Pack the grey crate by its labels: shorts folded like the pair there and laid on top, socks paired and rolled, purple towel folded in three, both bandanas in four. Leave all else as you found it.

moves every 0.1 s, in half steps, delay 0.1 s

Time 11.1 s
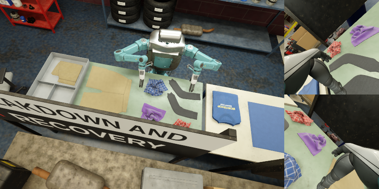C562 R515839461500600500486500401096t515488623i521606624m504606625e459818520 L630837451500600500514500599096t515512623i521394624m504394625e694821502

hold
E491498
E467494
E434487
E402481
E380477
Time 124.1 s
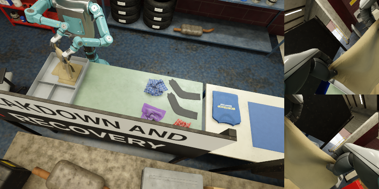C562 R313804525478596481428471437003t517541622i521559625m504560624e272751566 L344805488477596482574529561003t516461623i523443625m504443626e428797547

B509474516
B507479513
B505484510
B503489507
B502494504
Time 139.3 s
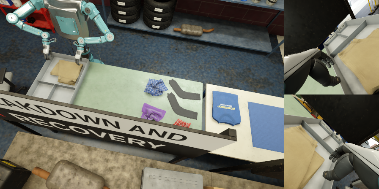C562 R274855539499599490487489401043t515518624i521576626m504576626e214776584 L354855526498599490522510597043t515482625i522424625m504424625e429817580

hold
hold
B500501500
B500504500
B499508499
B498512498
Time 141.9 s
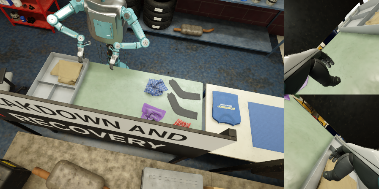C562 R364855532498599489479489403043t515518624i521576626m504576626e304776583 L444855513497599490529510595043t515483625i522424625m504423625e519817563

B492571492
B492572492
B492573492
B492573492
B492573492
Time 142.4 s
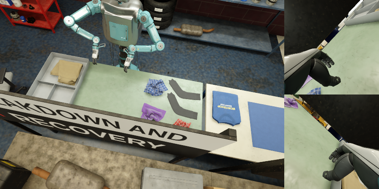C562 R401855528498599490476489403043t515518624i521576626m504576626e342776581 L480855507497599490532510594043t515483625i522424625m504423625e557817554

B492574492
B492574492
B492573492
B492573492
B493572492
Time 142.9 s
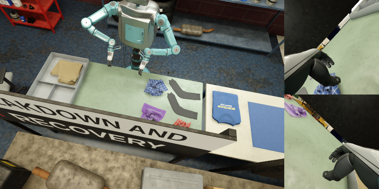C562 R439855523498599490473489404043t515518624i521576626m504576626e382776577 L518855499497599491535510593043t515483625i522424625m504423625e596817544

B493572492
B492571492
B492569492
B493567492
B493566493
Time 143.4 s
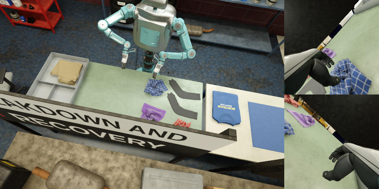C562 R475855516497599490470489405043t515518624i521576626m504576626e420776572 L553855490496599491538510592043t515483625i522424625m504423625e633817532

B493564493
B493562493
B493560493
B494558494
B494555494
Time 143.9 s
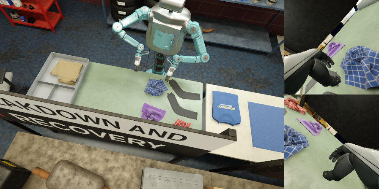C562 R507855509497599490468489406043t515518624i521576626m504576626e454776567 L584855481496599491541510591043t515483625i522424625m504423625e665817521

B494552494
B494549494
R498500501500498500500 B495546495
B496543496
B496540496
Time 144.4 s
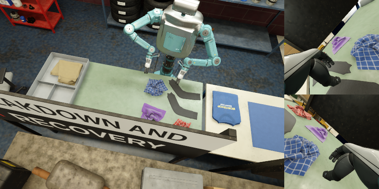C562 R532855503497599490466489406043t515518624i521576626m504576626e481776562 L608855473496599491542510590043t515483625i522424625m504423625e691817511

B496537496
B496533496
B496529496
B497526497
B498522498
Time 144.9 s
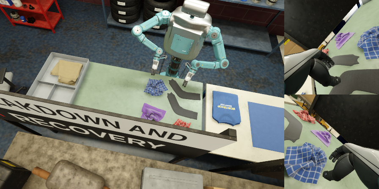C562 R549855499496599490465489407043t515518624i521576626m504576626e500776558 L625855468496599491544510589043t515483625i522424625m504423625e709817504

B498518498
B498514498
B499511499
B499507499
hold
